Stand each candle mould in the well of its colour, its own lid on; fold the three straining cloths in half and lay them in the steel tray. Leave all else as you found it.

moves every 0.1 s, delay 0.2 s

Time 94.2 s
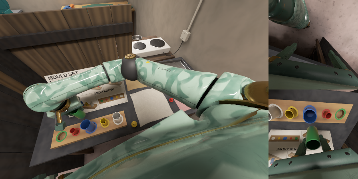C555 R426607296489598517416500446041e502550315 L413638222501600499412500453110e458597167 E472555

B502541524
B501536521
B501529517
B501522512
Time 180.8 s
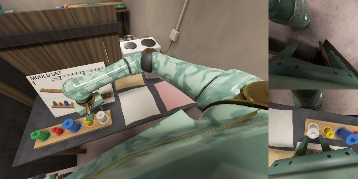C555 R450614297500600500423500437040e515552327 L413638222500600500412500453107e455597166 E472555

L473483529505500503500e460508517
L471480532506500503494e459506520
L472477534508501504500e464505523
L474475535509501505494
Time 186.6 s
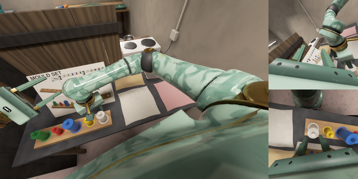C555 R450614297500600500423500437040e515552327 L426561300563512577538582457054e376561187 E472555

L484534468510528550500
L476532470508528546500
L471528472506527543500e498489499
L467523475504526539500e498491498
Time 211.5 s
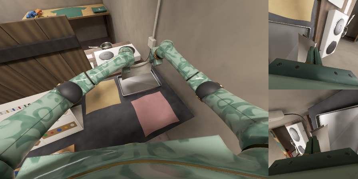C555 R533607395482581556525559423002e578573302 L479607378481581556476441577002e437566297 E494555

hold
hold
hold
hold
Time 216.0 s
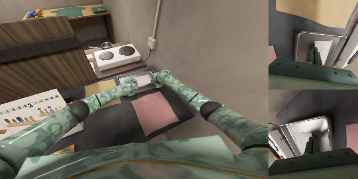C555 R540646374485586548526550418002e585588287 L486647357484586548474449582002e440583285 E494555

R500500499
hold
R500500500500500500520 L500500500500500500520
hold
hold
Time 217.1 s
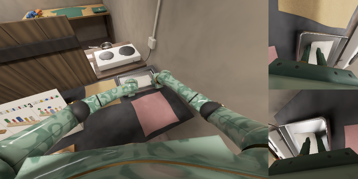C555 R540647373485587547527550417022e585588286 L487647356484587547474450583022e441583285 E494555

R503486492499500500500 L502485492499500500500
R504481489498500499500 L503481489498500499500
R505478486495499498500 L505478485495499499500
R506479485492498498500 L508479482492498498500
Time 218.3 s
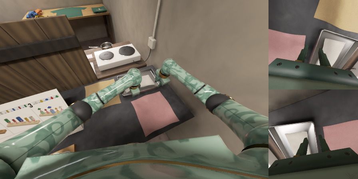C555 R547635362494599514540515410045e589581292 L496635339494599514461485591045e444584285 E494555

R503499496493498496500 L505499492493498497500
R503499497495499497500 L503500495496499498500
L502499498498499499500
R500500499
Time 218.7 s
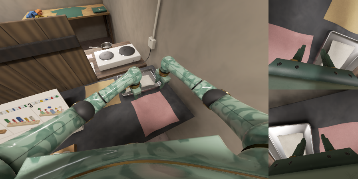C555 R549635360499600501544501410053e586578296 L499635335500600501456499590053e447583285 E494555

hold
L500500499
B499500500
B491500497
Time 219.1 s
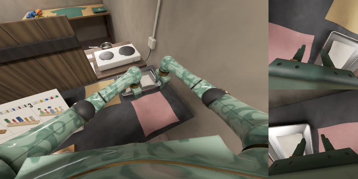C555 R549635359500600500544500410053e585578297 L500635335500600500456500590053e447583285 E494555

B476500491
B462500486
B452500482
B448500481
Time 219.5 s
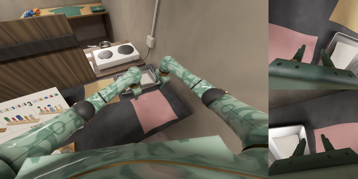C555 R550636359500600500544499410053e585577298 L500636334500600499456501590053e447583285 E494555

B451500482
B462500486
B477499491
hold
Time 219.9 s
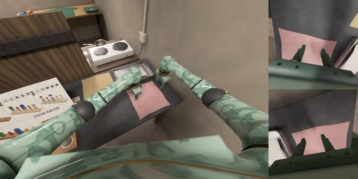C555 R549635360500600500544500410053e584578300 L500635335500600500456500590053e446583287 E494555

hold
hold
hold
hold
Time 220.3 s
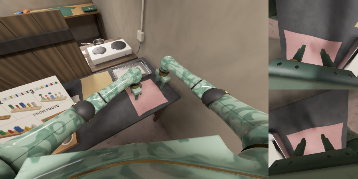C555 R549636359500600500544500410053e585578296 L500635335500600500456500590053e447583284 E494555

hold
hold
hold
hold
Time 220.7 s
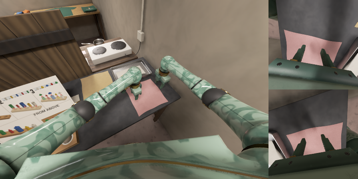C555 R549635359500600500544500410053e585578297 L500635335500600500456500590053e447583285 E494555

R500502499 L500502499
R500505500 L499505499
R500508500 L498508499
R501510499 L498510499
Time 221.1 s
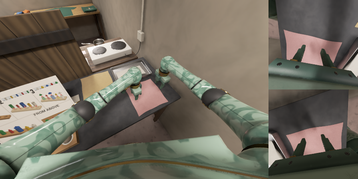C555 R549636359500600500544500410053e585578297 L500636335500600500456500590053e447583285 E494555

R501512499 L498513498
R501514499 L499514498
R500515500 L498514498
R500514500 L498514498
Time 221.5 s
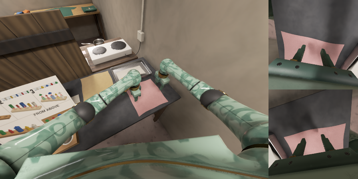C555 R550641359500600500544500410053e584579296 L499641334500600500456500590053e447584284 E494555

R501514499 L499515499
R500514499 L500514499
R500512500 L500512499
R500509500 L500510500
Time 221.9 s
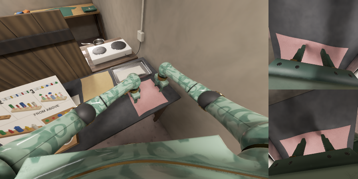C555 R550647359500600500544500410053e582581296 L498647334500600500456500590053e447585283 E494555

R500506500 L500507500
R500504499 L500504500
R500504499500500500497
R500504499500500500490
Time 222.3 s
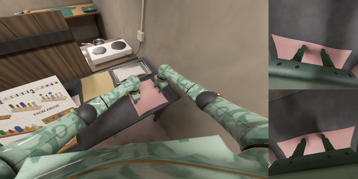C555 R550651360500600500544500410053e580581296 L498651334500600500456500590053e449586282 E494555

hold
R499504500500500501509
hold
R500504500
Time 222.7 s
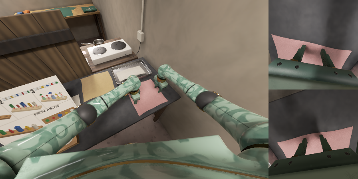C555 R550651359501600500544500410043e580581296 L498651334500600500456500590053e449586283 E494555

hold
hold
R500504499501500500494 L500503500500500500493
hold
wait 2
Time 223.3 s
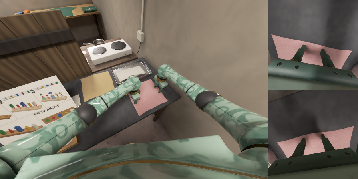C555 R550651360500600500544500410048e580581296 L498651334500600500456500590046e449586283 E494555

R500504501500500501494 L499503500500500500495
hold
hold
hold
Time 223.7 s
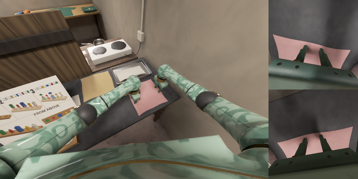C555 R550651359500600500544499410041e580582296 L498651334500600500456500590042e449586283 E494555

R499504501501500500495 L499503500500500500494
hold
hold
hold
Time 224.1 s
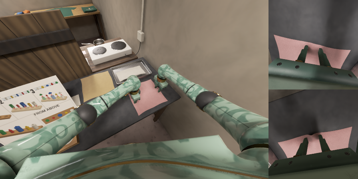C555 R550651360501600500544500410037e580581296 L498651334500600501456500590036e449586283 E494555

R499504500500500501494 L499503500500499501495
hold
L499503500499500500500
hold
R499504500501500501494 L499503500500500500494
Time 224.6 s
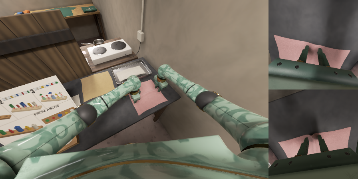C555 R550651359500600500544499410032e580581296 L498651334500600501456499590032e449586283 E494555

hold
hold
hold
R499504501500500500494 L499503499499500500495
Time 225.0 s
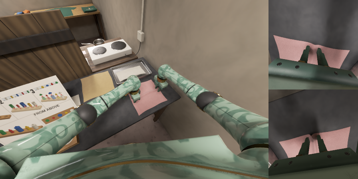C555 R550651359500600500544500410027e581582296 L498651334500600501456499590026e449586283 E494555

hold
hold
L500503499
R500504500500500501495 L500503499499500500494
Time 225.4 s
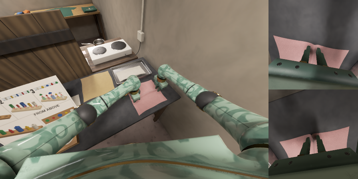C555 R550651359501600500544499410021e580581296 L498651335500600501456499590022e448586283 E494555

hold
hold
hold
R500504500501500500494 L499504499499500501494
hold
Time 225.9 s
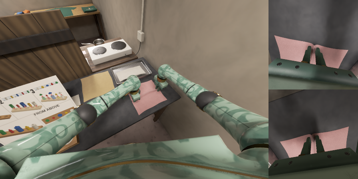C555 R550651359500600500544500410017e580581296 L498651335501600501456499590016e449586283 E494555

L499504498
hold
R500504500500500501494 L499504498499500500494
R500504500500500501494 L499504498499500500494
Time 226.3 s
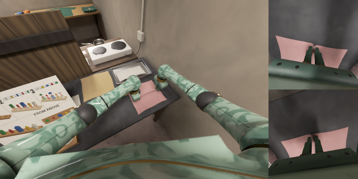C555 R550651359500600500544500410012e581582296 L498651335500600501456499590011e449586283 E494555

hold
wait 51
R500499500 L499498498
R500493500500501500500 L499493499498500501500
R500484499 L500484500
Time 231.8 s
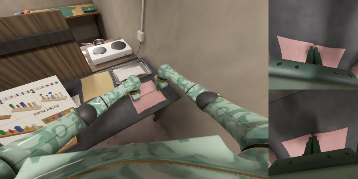C555 R550651359500600500544500410003e581582296 L498651335500600501456499590003e449586283 E494555

R501477499 L501478499
R500474499 L500475499
R500473500 L499473500500501500500
R500473500 L499472501
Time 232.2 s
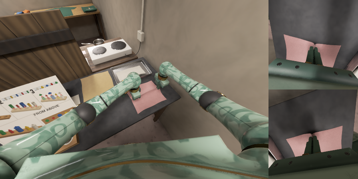C555 R550643359500600501543501410003e583581295 L498644334500600500456500590003e448585283 E494555

R500472500 L499472501
R499472501500500500500 L499473501501500501500
R498472502501500501500 L498473502
R498473503502500501500 L497473504502500502500
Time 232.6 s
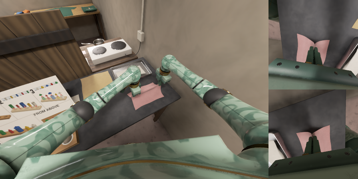C555 R550632359500600501543501410003e587577297 L498632335500600500457500590003e446584285 E494555

R497473505503500502500 L497473506503500502500
R496474506504500502500 L496474506504500503500
R496475506505501502500 L495475507505501503500
R496478506505501502500 L495479507505501502500
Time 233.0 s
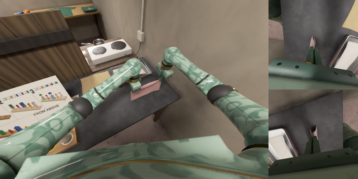C555 R549620361497600505543505410003e589573298 L497620337498600504457495590003e445580287 E494555

R497483505504500502500 L496483506504500502500
R498488503503500502500 L498488503
R498492502 L498492502501500501500
R499496501 L499496501
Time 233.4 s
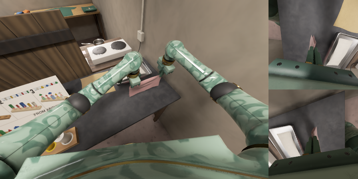C555 R547612364495599512542513410003e591571299 L495612339494599511457488590003e443577290 E494555

hold
hold
hold
hold
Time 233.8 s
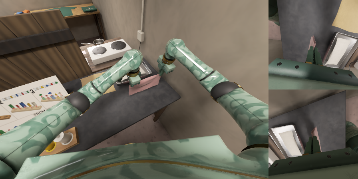C555 R547610364494599512542514410003e591570300 L495610340494599511457487590003e443576291 E494555

hold
L500499498
R500499499
hold
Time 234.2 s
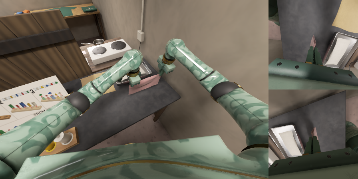C555 R547610364494599512542514410003e591570300 L495610340494599511457487590003e443576291 E494555

L499500500
hold
hold
hold
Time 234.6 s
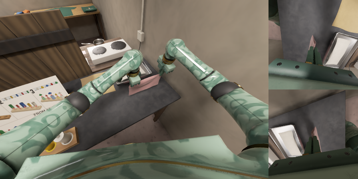C555 R547610364494599512542514410003e591570300 L495610340494599511458487590003e443576291 E494555

hold
hold
hold
hold
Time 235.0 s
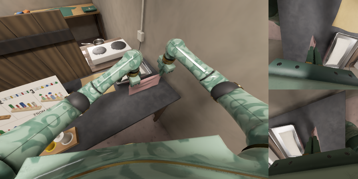C555 R547610364494599512542514410003e591570300 L495610340494599511457487590003e443576291 E494555

hold
hold
R499499500 L500499500501501501500
R498499504502501501500 L498499504503501501500
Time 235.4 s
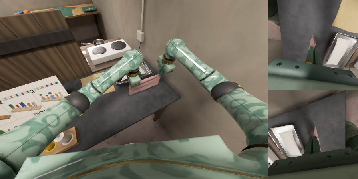C555 R547610364494599512542514410003e591570300 L495610340494599511457487590003e443576291 E494555

R496498509504501501500 L495498510505501501500
R493496514506502502500 L491497518507502503500
R491495520509502504500 L489495525509503504500
R490495524511503505500 L487495530510503504500
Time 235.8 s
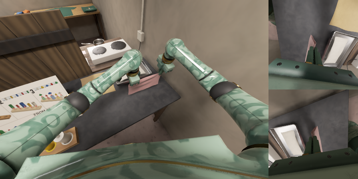C555 R546610367493598516541517410003e590570300 L494610343493598516459482590003e443576291 E494555

R488494527512504505500 L485494533512503505500
R487493529513504505500 L485494534513503505500
R486493529514503505500 L485493535514504505500
R487493529514503505500 L484494535513504505500
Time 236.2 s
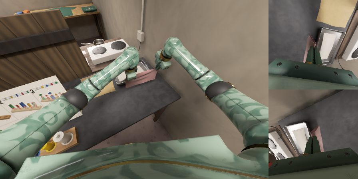C555 R541608377488594531535533412003e587571301 L488608356487594531465466587003e441573293 E494555

R487493528513504505500 L485494535513503504500
R489494524511503504500 L487494530512503503500
R491495518510502503500 L490495523510503503500
R494496513507502502500 L493497516507502502500
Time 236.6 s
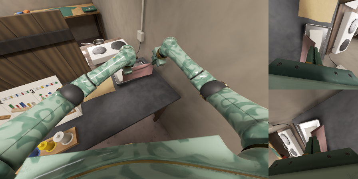C555 R535605390483586548528551419003e582572302 L481605371483586549472448581003e438569296 E494555

R496498508505502501500 L496497510504501501500
R497498504 L498498505
L499499501
L500499499501500500500
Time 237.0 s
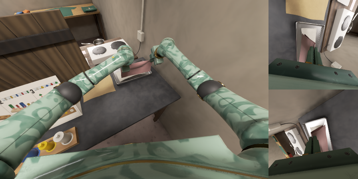C555 R533604395483581556525559423003e579572303 L479604377482581556475441577003e436567297 E494555

hold
L500500500
L500500500
hold
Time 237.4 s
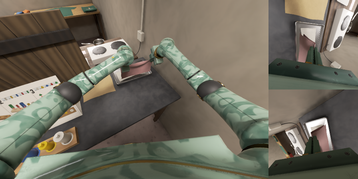C555 R533604395483581556525559423003e579572303 L478604377482580556475441577003e436567297 E494555

hold
B501500500
B504500501
B507500503
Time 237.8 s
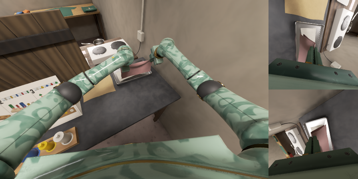C555 R533604395483581556525559423003e579572303 L478604377482580556475441577003e436567297 E494555

B511500505
R500500500 B514500506
B517500506
B520500507
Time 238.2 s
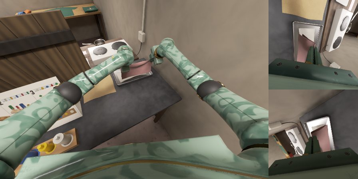C555 R533604395483581556525559423003e579572302 L479604377482580557475441577003e437567296 E494555

B522500508
B523500509
B523500509
B524500509
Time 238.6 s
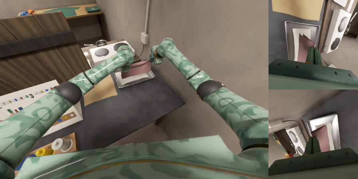C555 R533604395483581556525559423003e579572301 L479604377482581556475441577003e437567295 E494555

B523500509
B522500508
B521500508
B519500507
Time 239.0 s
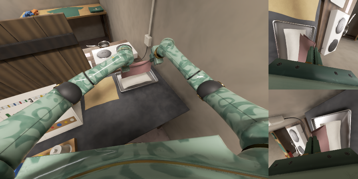C555 R533604395483581556525559423003e580572301 L479604377482581556475441577003e437567295 E494555

B516500506
B513500505
B509500504
B506500502
